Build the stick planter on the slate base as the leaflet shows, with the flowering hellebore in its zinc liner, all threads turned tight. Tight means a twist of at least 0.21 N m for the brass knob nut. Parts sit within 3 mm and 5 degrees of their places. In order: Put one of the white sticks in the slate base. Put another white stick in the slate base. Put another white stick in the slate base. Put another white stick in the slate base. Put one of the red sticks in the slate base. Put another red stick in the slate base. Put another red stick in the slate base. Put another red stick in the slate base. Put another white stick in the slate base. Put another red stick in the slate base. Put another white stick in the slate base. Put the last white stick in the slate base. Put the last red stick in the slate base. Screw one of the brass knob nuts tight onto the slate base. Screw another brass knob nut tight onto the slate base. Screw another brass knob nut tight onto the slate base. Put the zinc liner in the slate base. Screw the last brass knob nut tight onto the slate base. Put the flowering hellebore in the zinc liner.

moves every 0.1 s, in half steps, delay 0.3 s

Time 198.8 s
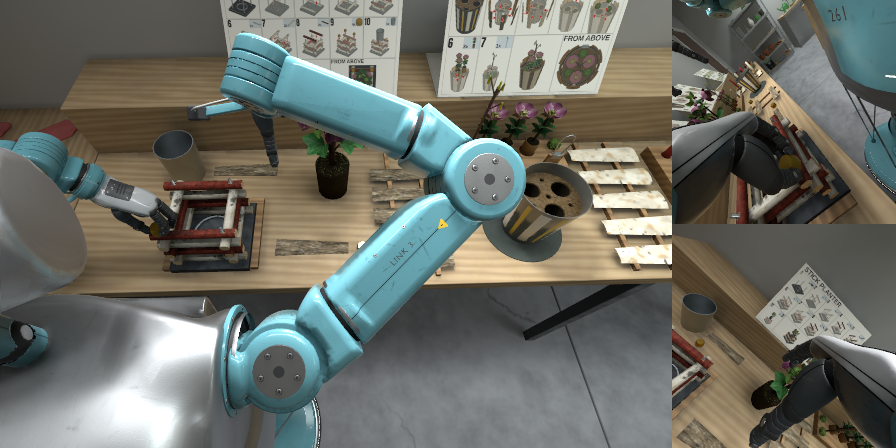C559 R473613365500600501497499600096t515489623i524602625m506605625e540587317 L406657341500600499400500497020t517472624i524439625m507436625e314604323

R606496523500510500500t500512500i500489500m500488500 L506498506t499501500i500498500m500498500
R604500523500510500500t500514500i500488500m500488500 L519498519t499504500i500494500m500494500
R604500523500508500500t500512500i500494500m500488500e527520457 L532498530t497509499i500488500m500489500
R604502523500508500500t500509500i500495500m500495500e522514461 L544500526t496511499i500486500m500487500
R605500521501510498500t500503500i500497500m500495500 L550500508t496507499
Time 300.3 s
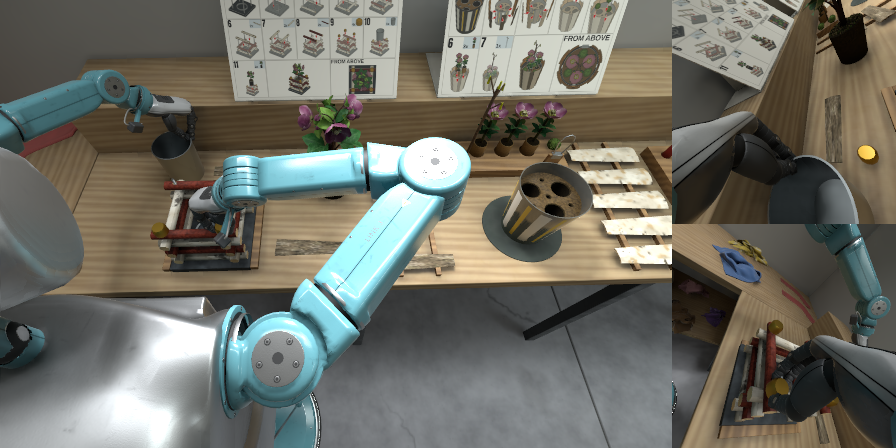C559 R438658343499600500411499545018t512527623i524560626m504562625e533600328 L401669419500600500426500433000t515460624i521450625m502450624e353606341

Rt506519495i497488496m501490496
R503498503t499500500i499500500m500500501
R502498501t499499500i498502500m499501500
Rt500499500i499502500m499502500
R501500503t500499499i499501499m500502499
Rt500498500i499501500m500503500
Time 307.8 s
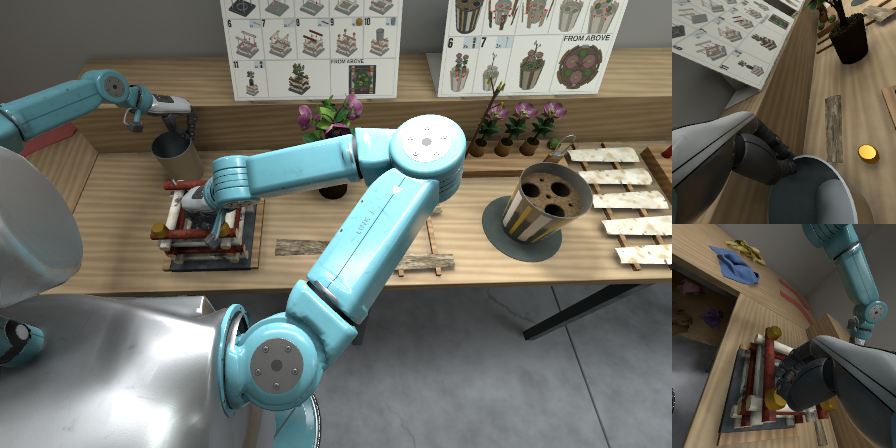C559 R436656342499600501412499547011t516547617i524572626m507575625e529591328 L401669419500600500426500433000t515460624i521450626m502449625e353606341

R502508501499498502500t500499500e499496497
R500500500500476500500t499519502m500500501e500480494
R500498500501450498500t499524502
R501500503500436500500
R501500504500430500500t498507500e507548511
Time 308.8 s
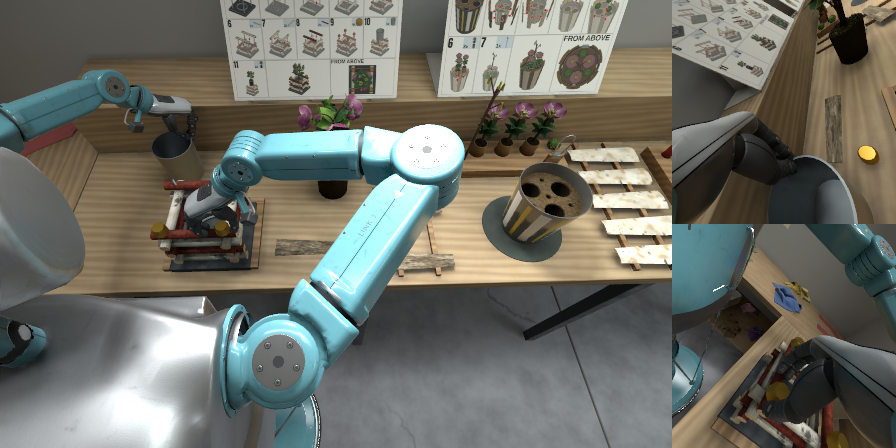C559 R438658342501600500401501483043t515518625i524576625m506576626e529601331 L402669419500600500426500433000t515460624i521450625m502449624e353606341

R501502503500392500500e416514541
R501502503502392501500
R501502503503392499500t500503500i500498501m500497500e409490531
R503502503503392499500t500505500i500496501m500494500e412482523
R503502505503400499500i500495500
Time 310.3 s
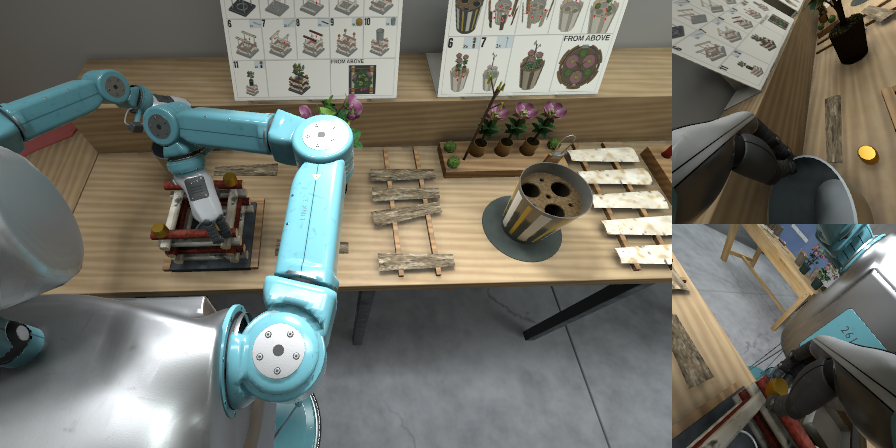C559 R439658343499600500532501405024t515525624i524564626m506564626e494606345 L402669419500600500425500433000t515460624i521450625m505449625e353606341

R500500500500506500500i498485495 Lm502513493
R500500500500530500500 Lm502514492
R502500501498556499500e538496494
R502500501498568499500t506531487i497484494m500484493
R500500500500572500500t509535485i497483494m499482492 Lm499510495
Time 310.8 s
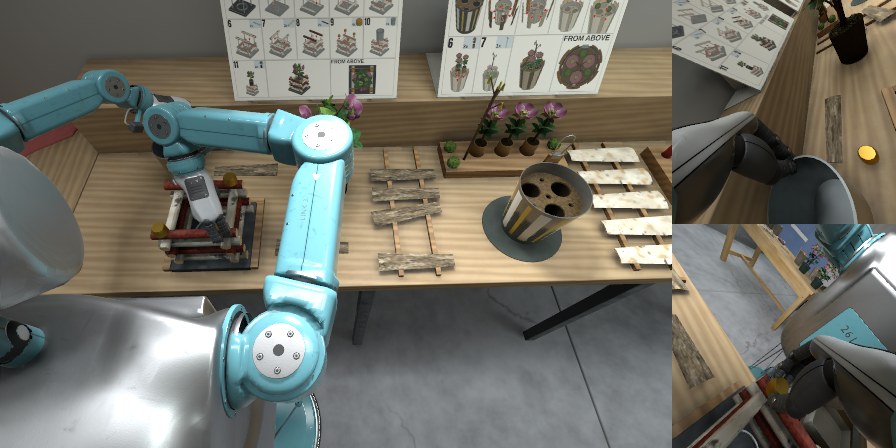C559 R439658343499600500531501405020t514528624i524564625m506563625e494606345 L402669419500600500426500433000t515460624i521450626m502449625e353605341

R499498502500572500500t513538483i496482493m499479490
R499498502499570502500t516538483m498478489e560496480
R499498502499554502500t518537483 Lm501512493
R500500500500494500500t520538483 Lm501513492
Lm500512493
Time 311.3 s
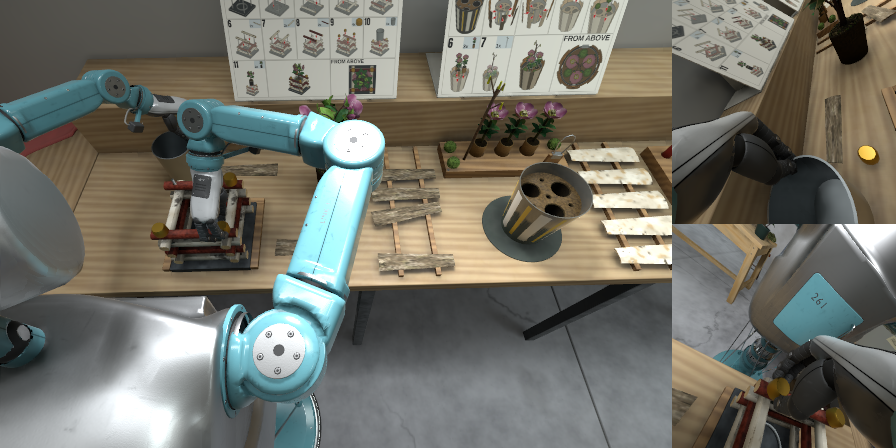C559 R439658343500600500467500406018t505530623i524561625m508565626e510606341 L402669419500600500426500433000t515460624i521450626m504449625e353605341

Lm497508495
R503500499i497480491m503483491
Rt517538482m503484492 Lm498510494
Lm499512493
R505500497500512500500
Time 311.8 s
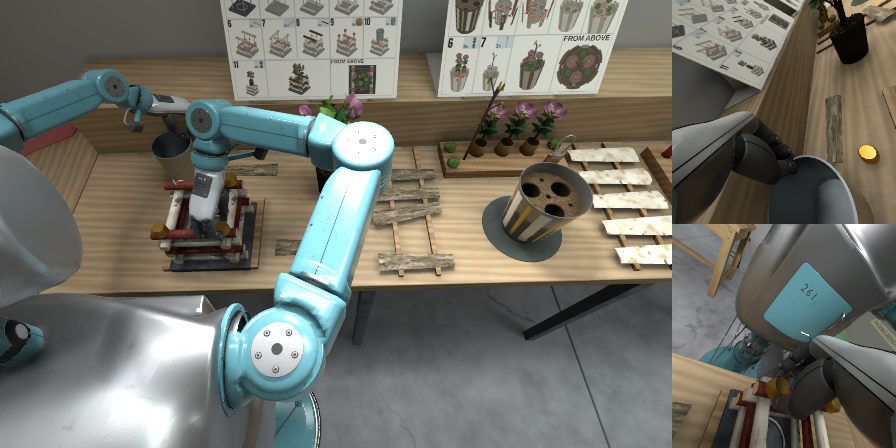C559 R439658343500600500464500407017t508530623i524563625m502561625e509606342 L401669419500600500426500433000t515460624i521450626m506448625e353605341

R508500496501524498500t517538482i494479491m502483491 Lt508460476m501513493
R508500496501530498500 Lm503515492
R508500496501532498500
R510500497498534499500
R510500497498534499500t519538481i494477490m498481491e530490485
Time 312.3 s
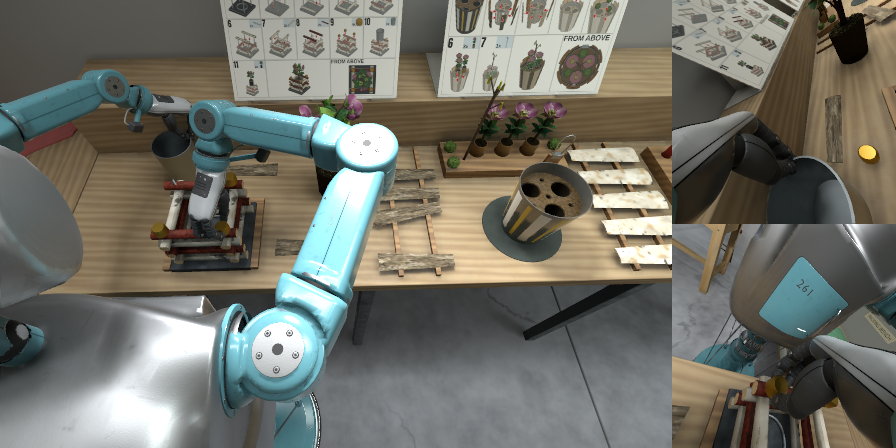C559 R439658343500600500456500410017t509530623i526562625m504562625e511606341 L401669419500600500426500433000t514460624i521450626m502449625e353605341

R512500496499534497500 Lm502513492
R512500496501534498500
R508502496501532498500t517538481m501484492
R508500496498532499500 Lm503514491
R508500496498522499500
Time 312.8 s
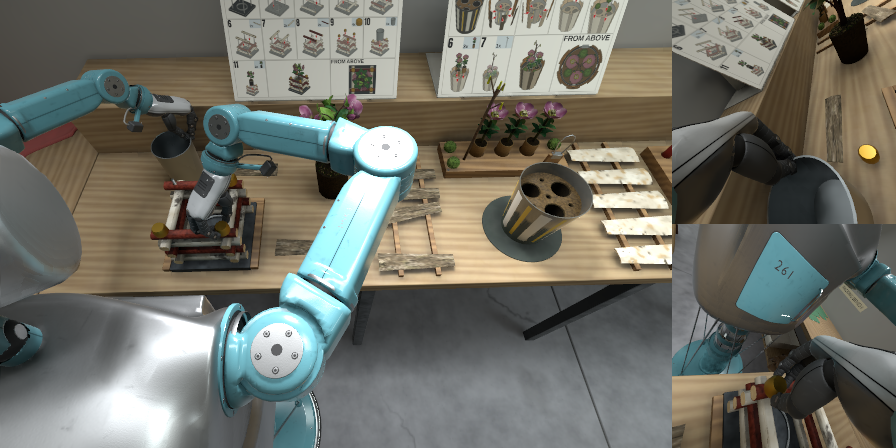C559 R438658343500600500431500427017t512530624i524564625m504561625e519605338 L401669419500600500425500433000t515460624i521450626m503449625e353605341

R503500499500494500500m500482491
Lm500511494
hold
hold
Lt507460475m501512493
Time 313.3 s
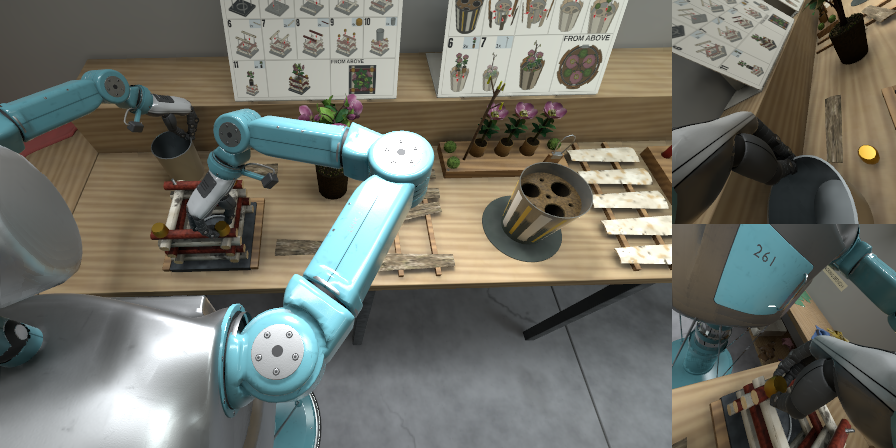C559 R438658344499600500421499438018t513530624i524564625m507562625e521605336 L401669419500600500425500433000t516460624i521450626m506449625e354605341

hold
Rt517538480m497482490
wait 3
R503500499500500500500
hold
R503500499
hold
R500500500500500500500
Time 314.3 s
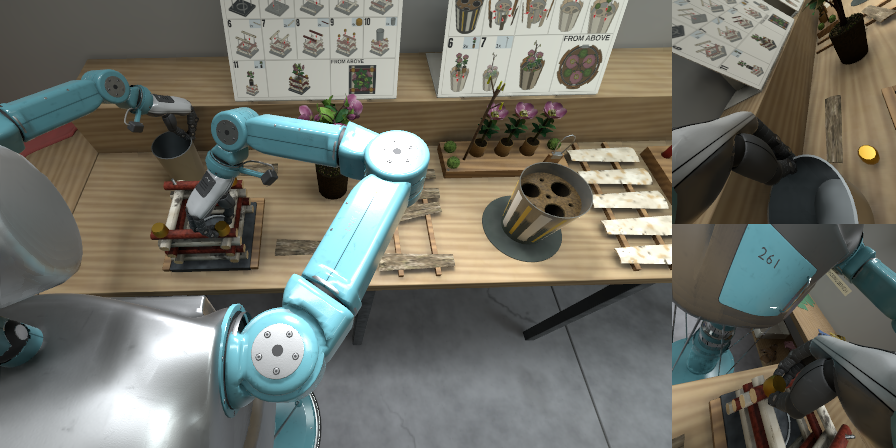C559 R438658344499600500422499437018t514530624i524564625m508562625e521605336 L401669419500600500426500433000t515460624i521450626m504449625e353605341

hold
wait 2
Ri496475489m497483492
R503500497t509521493i497487496m498491497 L500490500
R507500492501504498500t499500500i498500500m501503501 L501474498
R508498488t498498500i496500500m502511504 L501454490
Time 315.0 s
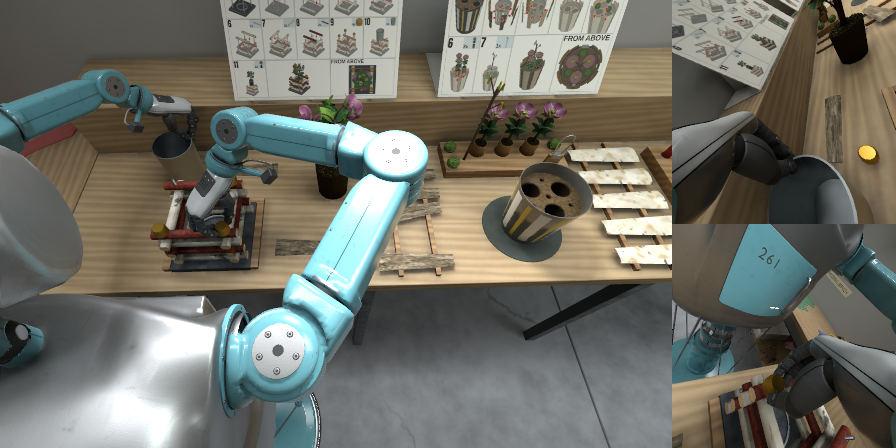C559 R438658344499600500423499437018t516530624i525564625m508561624e521606337 L401669419500600500426500433000t515460624i521450626m504449625e353605341

Rt499497500i498500500m502509503 L502436475
R507490492499500497500t500498500i499501500m501506501 L501442458
R506472496t501498500i499502500m501503500 L503464440e455434478
R499450508t501495500i499505500m501505500 L502486439
R493434527500504500500t500492500i499508500m500510500 L502496452
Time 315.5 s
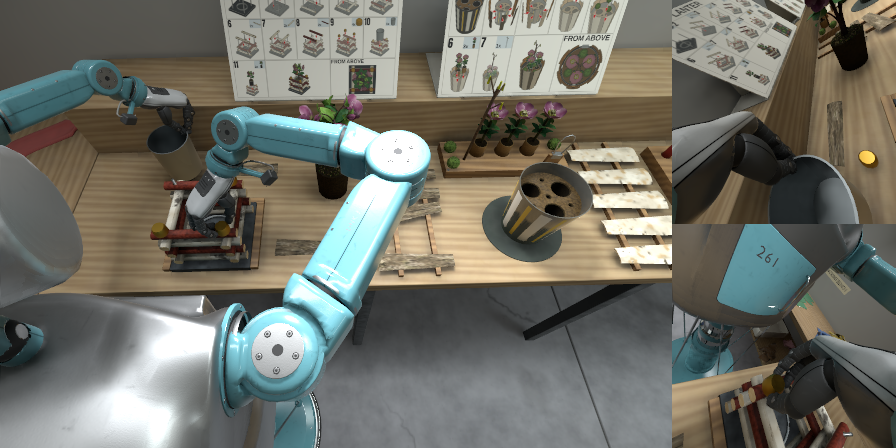C559 R438658344499600501421499439022t515527624i525567626m507562624e522605336 L401660417500600500426500433000t515460624i521450626m504449625e350599340

R488442555500512500500i500505499m499509500e476468509 L501498473
R481470587500518500500t499497500m499505500 L499500489
R476494608501520498500
R474502614501522498500i500501500 Lm501513493
R475502610501522498500e433500524
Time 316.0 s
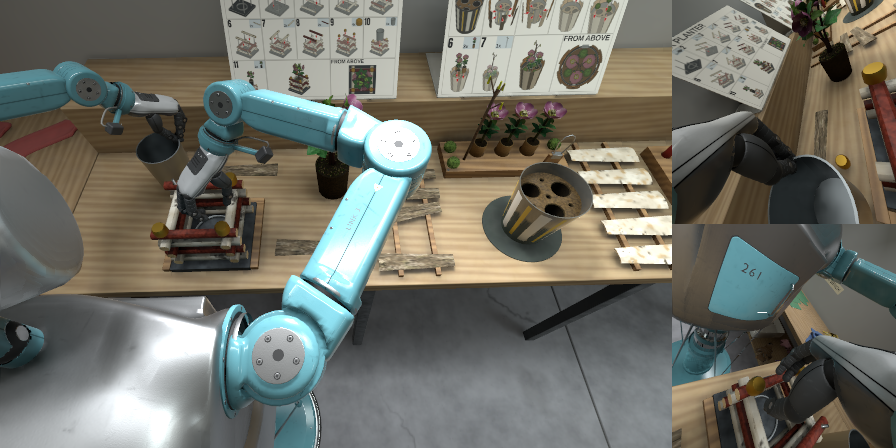C559 R437644352500600500418500443040t515519624i524574625m507574625e517599338 L402656404500600501426501433000t515460624i521450626m504449625e341587335

R475502604503522499500e430498520 L501498498
R481510582502518501500e442506514 Lm497509495
R490524549502510501500
R496524524503504499500
R497514508503502499500 Lm500513492
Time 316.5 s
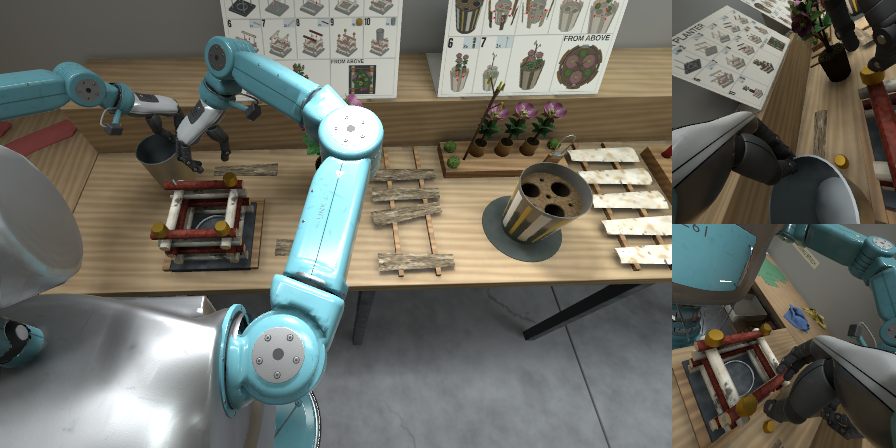C559 R431644378501600499409500459040t515519624i524574625m507574625e502600343 L402656404500600500426500433000t516460624i521450626m509449625e341587335

hold
hold
R502500501
hold
B501501500
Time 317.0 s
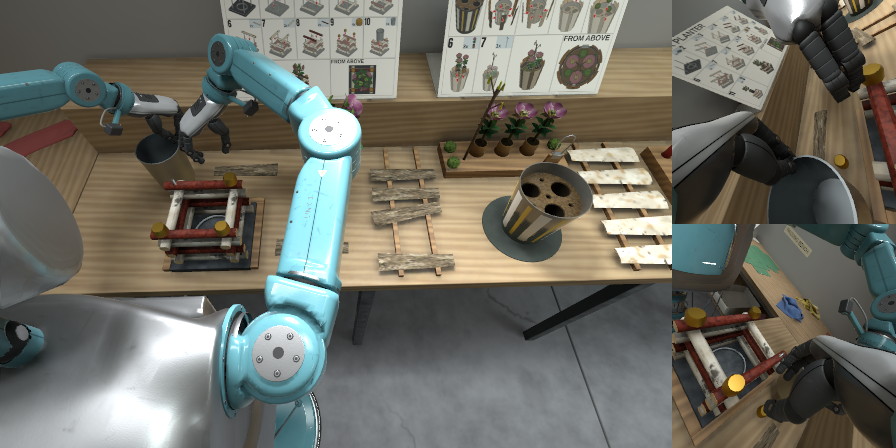C559 R429648385501600500407501464040t515519624i524575625m507574625e497602345 L402656404500600500426500433000t515460624i521450626m505448625e341587335

B507507500
B516518500
B524528500
B527531500
B523526500
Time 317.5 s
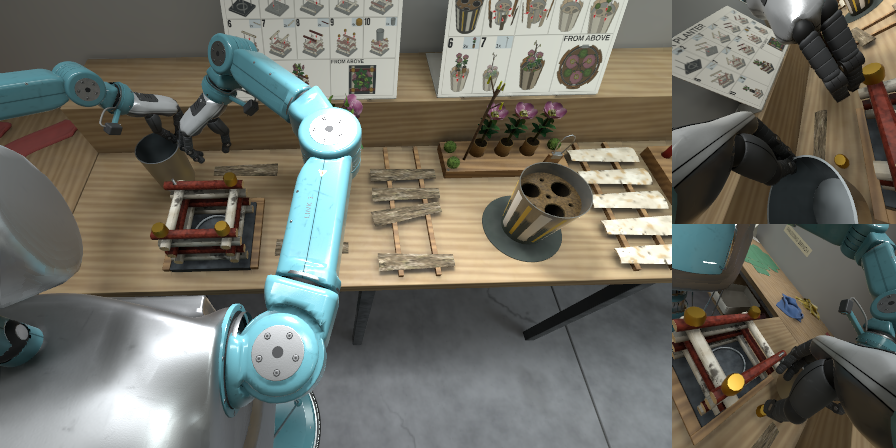C559 R429648386501600500407501464040t515519624i524575625m507574625e496602346 L401655405500600501426500433000t515460624i521450626m505448625e340587336

B513514500
hold
hold
hold
hold
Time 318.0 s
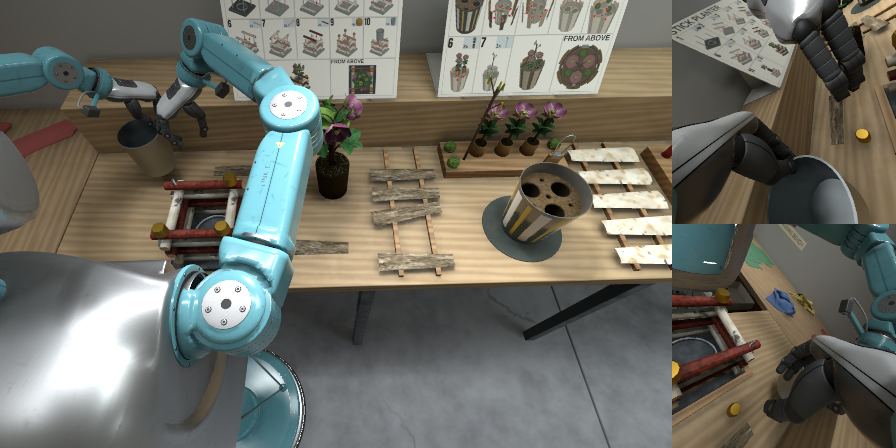C559 R414649398501600500407501464040t515519624i524575625m507574625e482602357 L386656417501600500426500433000t515460624i521450626m505448625e326587347

hold
hold
R501504498
R500524500
R499550502 Lt509460475i497527485
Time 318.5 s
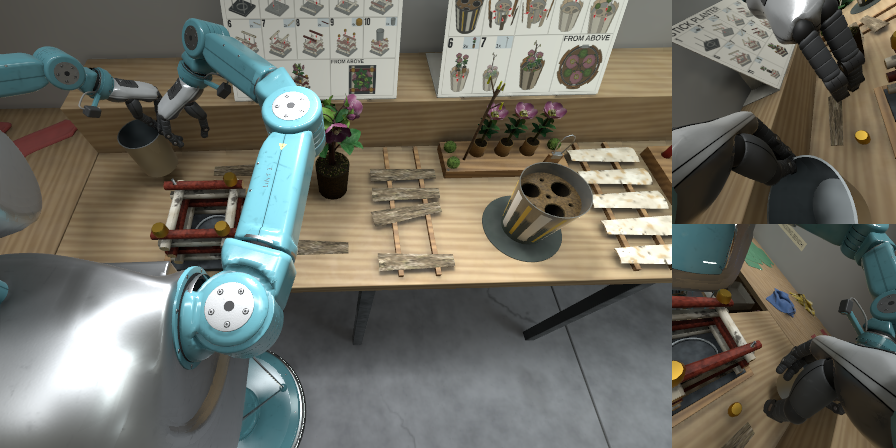C559 R415648397501600500407501464040t515519624i524575625m507574625e483602357 L387656416500600500426500433000t515460624i521450626m505448625e326587347

R497582501
R497608501e493554502
R497620501499498502500e487560500
R497614503e482560498
R497590501
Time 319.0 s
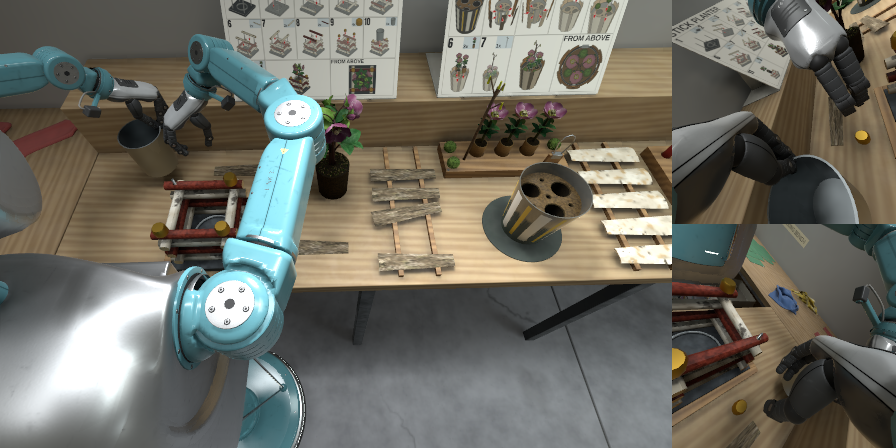C559 R415662398501600500407501464040t515519624i524575625m507574625e482611357 L387656416500600500426500433000t516460624i521450626m505448625e326587347

R500558500
R498528499
hold
R500500500
hold
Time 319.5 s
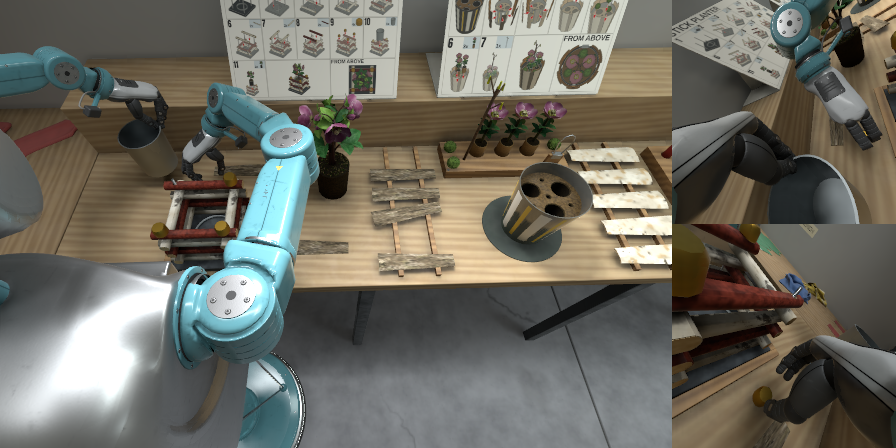C559 R414685398500600499407500463040t515519624i524575625m507574625e478622357 L387656416500600500426500433000t516460624i521450626m505448625e326587347

hold
hold
R501518503
R503536503502500501500t500502500i500498500m500498500
R504542501t500505500i500496500m500496500
R502536501m500496500
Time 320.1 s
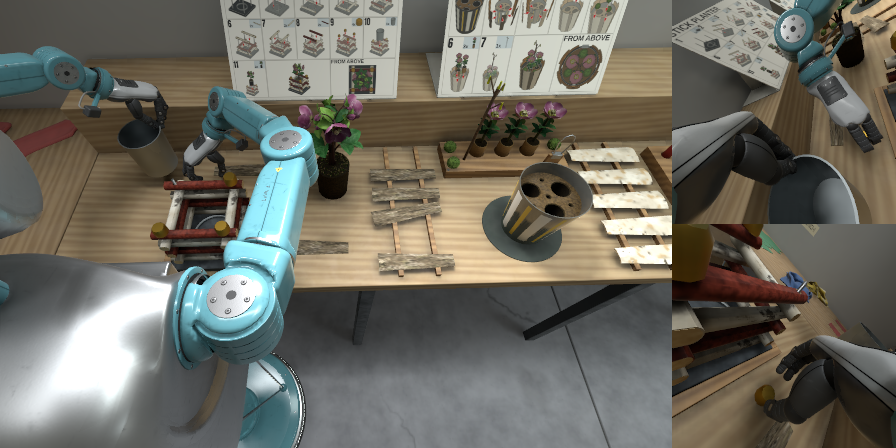C559 R414686398500600500407500463040t515519624i524575625m507574625e478622357 L387656416500600500426500433000t516460624i521450626m505448625e326587347

R500522500t500504500i500496500m500496500
Rt500503500i500496500m500496500
Rt500503500i500496500m500496500
R500500500t500503500i500496500m500496500
Rt500503500i500496500m500496500
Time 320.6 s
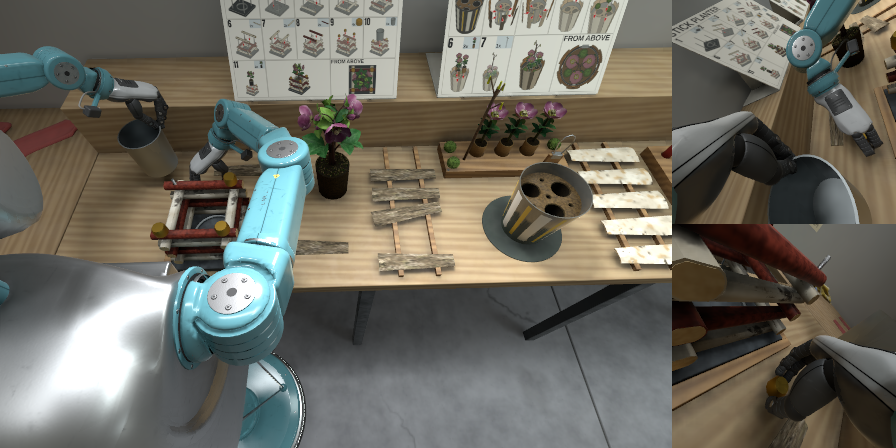C559 R415694398500600500407500463029t515524624i524569625m507569625e476627356 L387656416500600500426500433000t516460624i521450626m505448625e326587347

Rt500504500i500496500m500501500
Rt500499500i500496500
Rt501509498i499497499m499495498
Rt502519494i498492497m499490496
Rt501517495i498494498m499491498
Rt501517495i499493498m500492498
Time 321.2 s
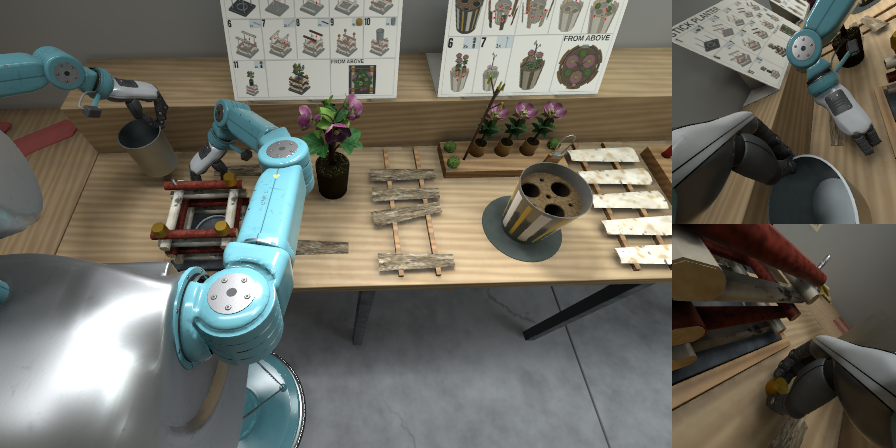C559 R415694398500600501407500463025t515526624i525564626m507567625e476627356 L387656416500600500426500433000t516460624i521450626m505448625e326587347

Rt501518495i499492498
R500498500m500491497
R500482500
R500458500
R500428500e516456508
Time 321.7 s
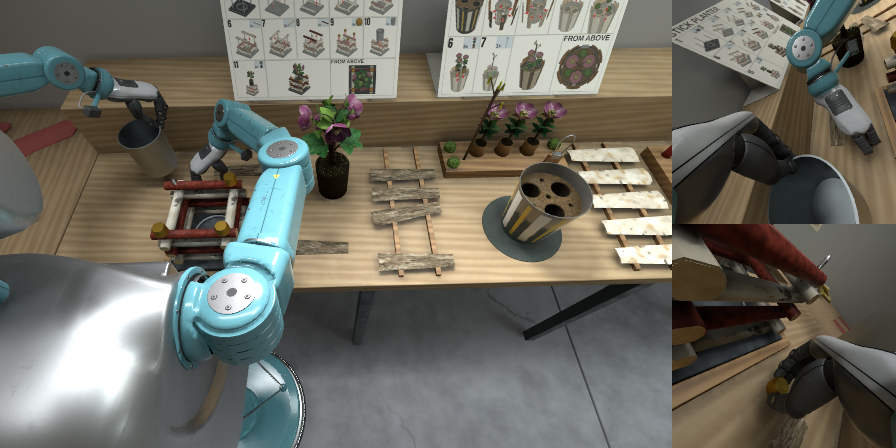C559 R415694398500600501407500463021t516529624i524564625m506565625e476627356 L387656416500600500426500433000t516460624i521450626m505448625e326587347

R500406500t501519494i498491497m500490496e519442506
R500392500t501521492i498490496m499489495e517440506
R500390500t502524491i498488496m499487494e513442504
R500394500t502525490e508444503
R498402499t502525491e502450501
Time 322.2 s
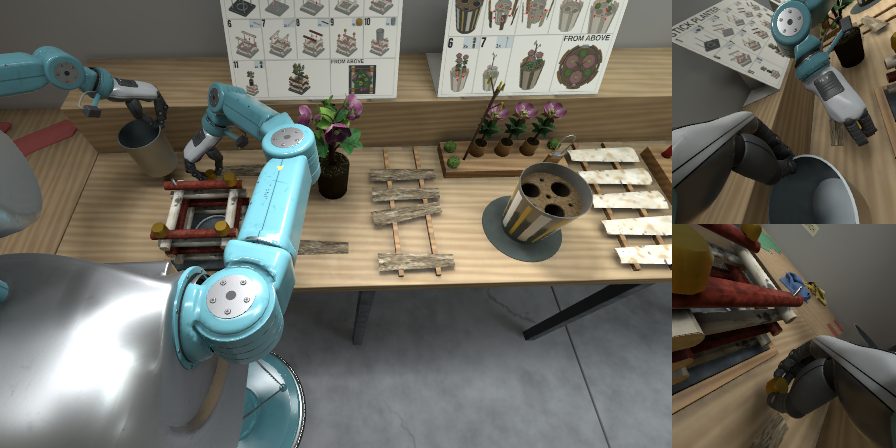C559 R415680399500600501407500463021t516529624i524564625m506565625e480619357 L387656416500600500426500433000t516460624i521450626m505448625e326587347

R501426498e500464500
R501452498e501476498
R500476500
hold
hold
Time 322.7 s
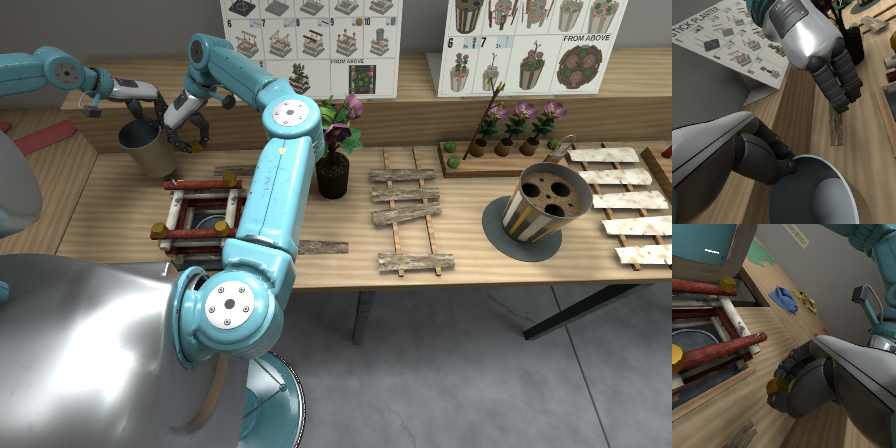C559 R415654398500600501407500463020t515529624i524564625m506565625e482605357 L387656416500600500426500433000t516460624i521450626m505448625e326587347

hold
B497496500
B489487500
B479476500
B473469499
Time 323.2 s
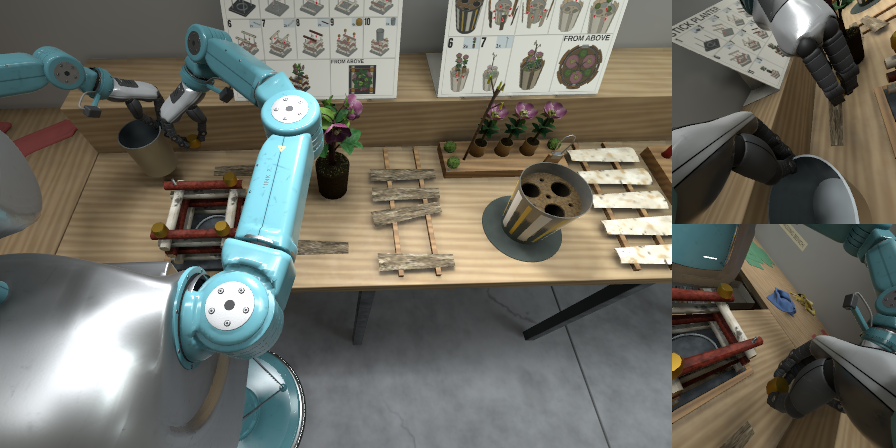C559 R415651398500600500407500463020t515529624i524564625m506565625e482604357 L387656416500600500426500433000t516460624i521450626m505448625e326587347

B473469499
B480477499
B491490500
hold
hold
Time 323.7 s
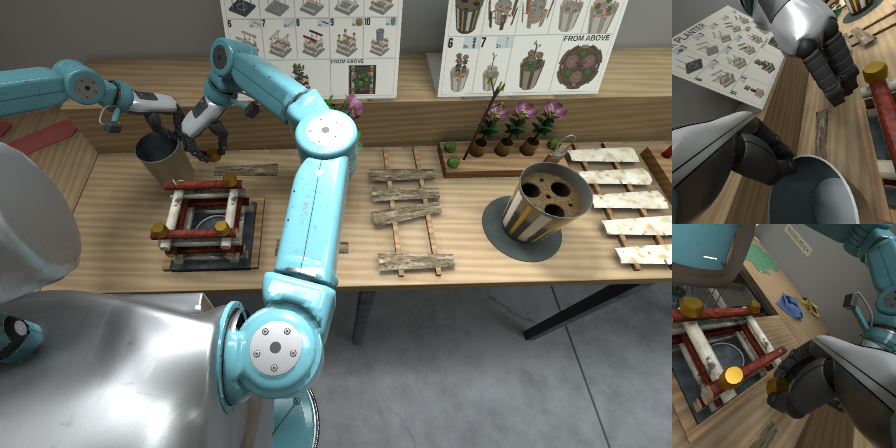C559 R431651385499600501407500463020t515529624i524564625m506565625e497604344 L404655403500600501425500433000t516460624i521450626m505448625e342587335

hold
hold
Rt501525491
hold
hold
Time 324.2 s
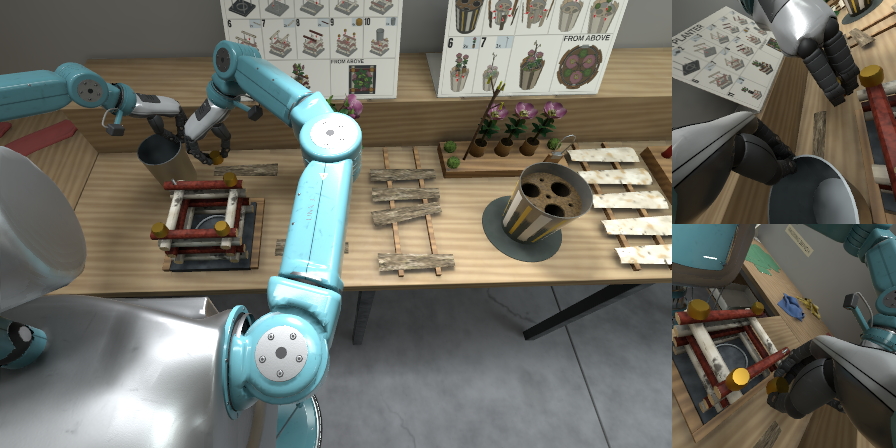C559 R430651386500600500407500463020t515529624i524564625m506565625e497604344 L403656404500600500425500433000t516460624i521450626m505448625e342587335

hold
R485494493500502500500 L485500495
R467490485500504500500 L465502490
R441488474500504500500 L442504485
R426490464500506500500 L425508477
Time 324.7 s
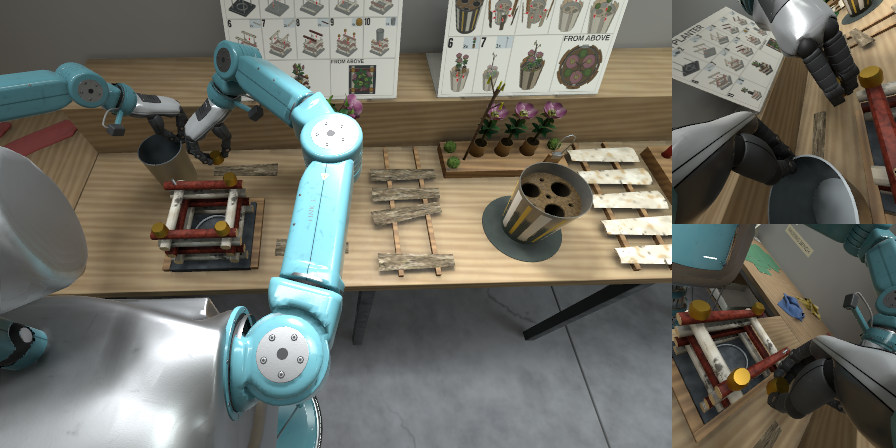C559 R430651385500600500407500464020t515529624i524564625m506565625e497604344 L402656403500600500425500433000t516460624i521450626m505448625e341587334

R420496462500508500500e468488502 L412508474
R424504464500508500500e466490501 L405508474
R442508472500506500500e472496501 L403508474
R463508483e484500499 L404510472
R484504492499502502500 L413510475t510460475i497527486
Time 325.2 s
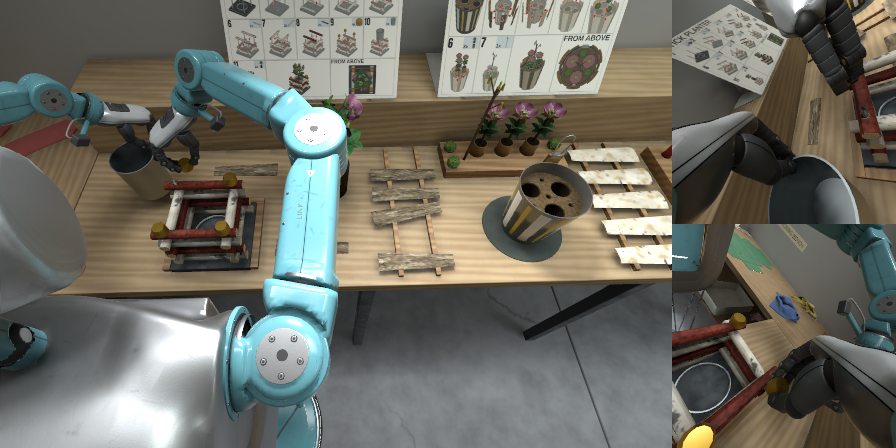C559 R413650378500600500405500469020t515529624i524564625m506565625e492602345 L384658398500600501425501433000t516460624i521450626m505448625e328588328

L427508477
L446506484
L463502490
L482500496
hold
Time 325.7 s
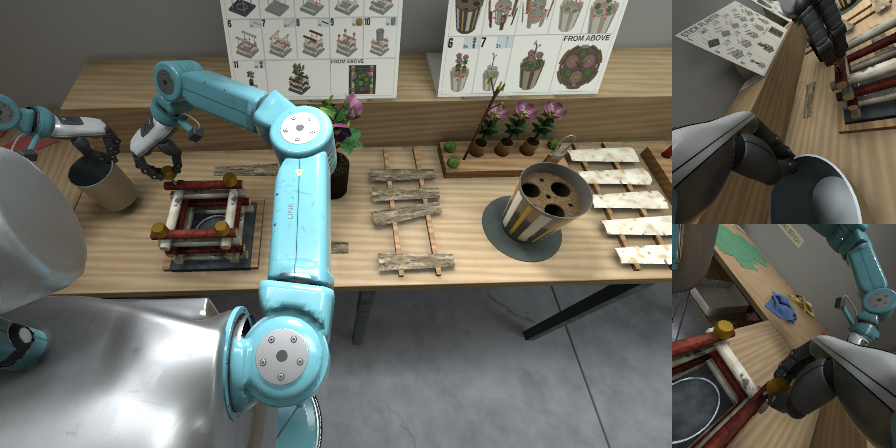C559 R406651374500600500404500471020t515529624i524564625m506565625e487602345 L361661391500600501425501433000t516460624i521449626m505449625e310593315

hold
hold
L500500500499500502500
hold
hold
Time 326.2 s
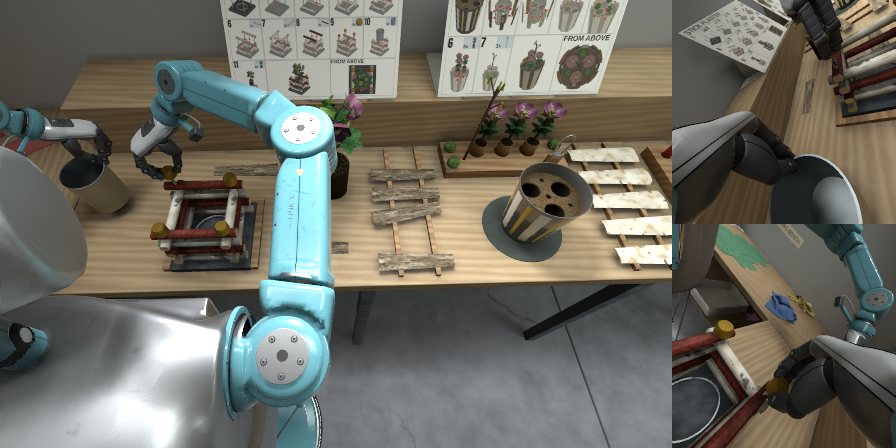C559 R406651374500600500404500471020t515529624i524564625m506565625e487602345 L358661391500600500425500433000t516460624i521449626m505449625e309594314

Rt503525491m500487495
R498504499
R496508499502500501500
R496510499
R498508499
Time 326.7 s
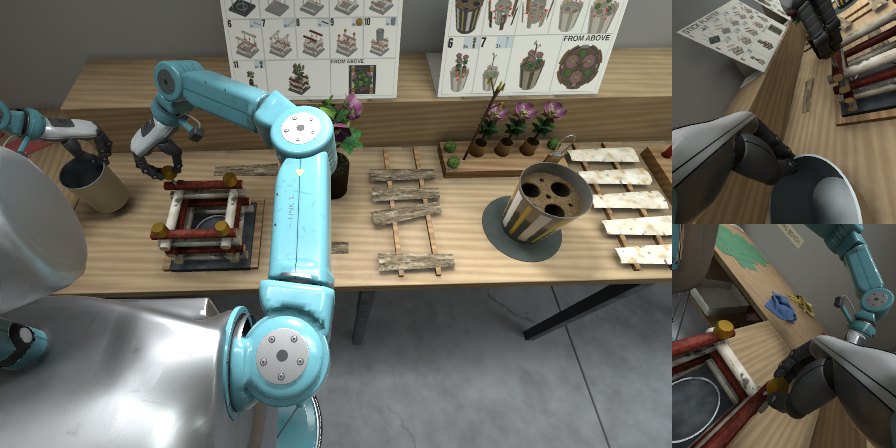C559 R406651374500600500404500471020t515529624i524564625m506565625e487602345 L358661391500600500425500433000t516460624i521450626m505449625e309594315

R500510500
R500510500
R500510500
R500510500
R500510500
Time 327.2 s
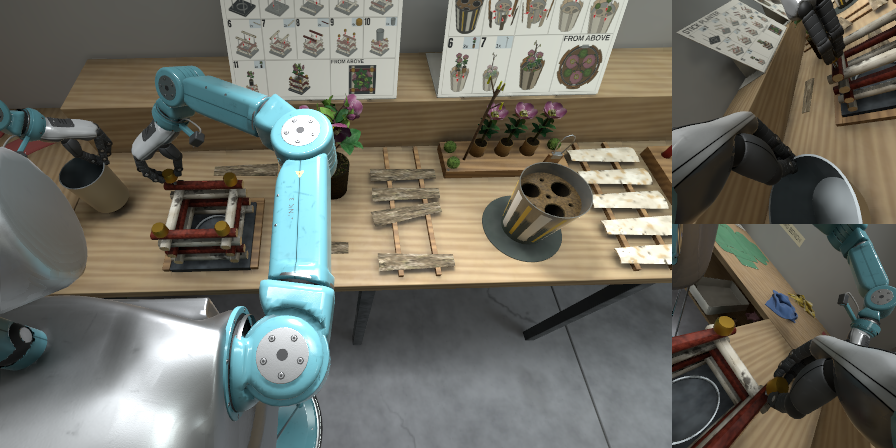C559 R405654374499600501404500471020t515529624i524564625m506565625e487603345 L358661391500600500425500433000t516460624i521450626m505449625e309594315

R500508500
R500504500
hold
hold
R498500499t501513496i499494498m500493497
